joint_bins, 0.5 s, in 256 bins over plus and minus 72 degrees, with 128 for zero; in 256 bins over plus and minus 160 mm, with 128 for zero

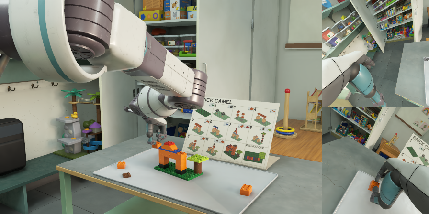R joints 83 21 -85 61 31 -66 83, 930 -128 61, 6 -1 -100, 88 -46 6, 6, tips 24 38 133, 26 75 135, 9 54 81. L joints 94 51 -59 118 54 -106 73, 683 237 465, 0 0 -100, -93 -37 0, 119, tips 22 14 152, 30 -130 154, 6 -130 154. Torso joints 521. Camera -559 -514 522, 96 23 -18, 24 -97 -1

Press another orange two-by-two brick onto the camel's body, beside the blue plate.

129 153 128 169 125 113 141 0 128 128 128 128 128 128 128 129 127 128 128 128 128 128 128 128 255 128 128 128 128 128 128 128 128 128 128
